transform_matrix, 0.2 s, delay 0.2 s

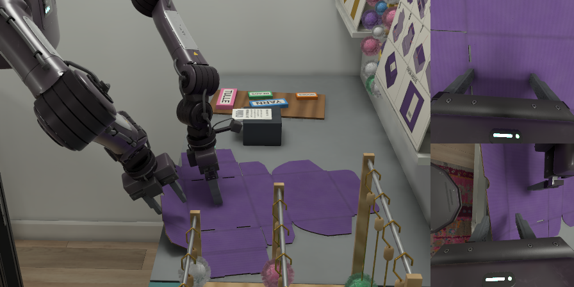R 353 -82 59, 39 27 -88, 91 4 42, 51. L 465 49 17, 22 0 -98, 1 -100 0, 110. Base. Camera 386 -1223 767, 6 89 -44, 100 -7 -2
right matrix: -0.153 0.906 0.395 0.353 0.961 0.043 0.274 -0.082 0.232 0.421 -0.877 0.059; gripper: 0.051
left matrix: 0.976 0.009 0.216 0.465 0.008 -1.000 0.003 0.049 0.216 -0.002 -0.976 0.017; gripper: 0.110
base: 0.000 0.000 0.000

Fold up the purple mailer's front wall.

right matrix: -0.133 0.936 0.325 0.398 0.961 0.042 0.272 -0.079 0.241 0.348 -0.906 0.079; gripper: 0.038
left matrix: 0.978 0.002 0.209 0.462 0.002 -1.000 0.000 0.049 0.209 0.000 -0.978 0.008
